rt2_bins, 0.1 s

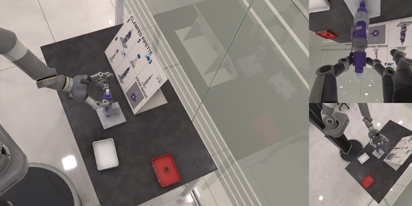R 590 -18 216, 65 -56 -51, 65 76 -1, 33, tips 0 -32 175, 30 93 177, 0 24 178, -30 93 177. Camera 128 -599 1555, 39 27 -88, 72 -69 11

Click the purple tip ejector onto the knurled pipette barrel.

0 128 128 127 128 128 128 225 128 128 128 128 128 128 128 128 128 128 128 128
